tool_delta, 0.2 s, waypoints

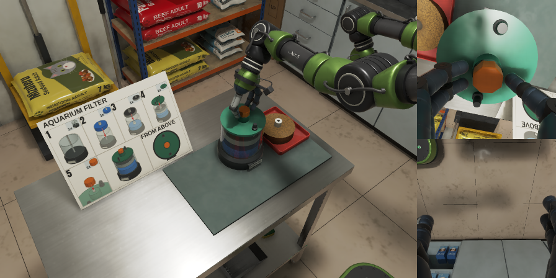R 545 828 1042, 0 100 0, -65 0 76, 126, tips 0 -75 146, 12 74 147, -12 74 147. L 113 749 807, 0 100 0, -69 0 -73, 43, tips 0 31 145, 12 -29 147, -12 -29 146. Base. Camera 966, 0 74 67, 100 0 0

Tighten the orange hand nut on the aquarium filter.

R500500500 L501500500500500501485t500490500i500511500m500510500 B500500500
